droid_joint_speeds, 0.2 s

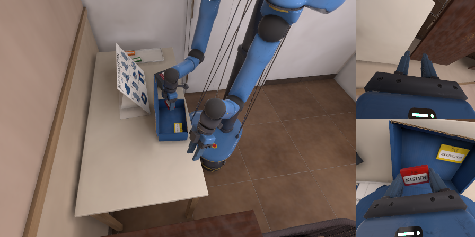R joints -34 15 96 -4 -111 36, 454 22 118, 4 -5 -100, 6 100 -4, 64. L joints 25 20 116 0 -108 -27, 540 431 272, 41 19 -89, -2 98 21, 32. Torso joints 715. Base. Camera 776 711 1002, -29 -52 -80, -89 46 3

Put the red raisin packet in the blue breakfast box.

[-0.16, 0.57, -0.88, 0.16, 0.26, 1.03, 0.34, 0.00, 0.00, 0.00, 0.00, 0.00, 0.00, 0.66, 0.000, 0.000, 0.000, 0.00]
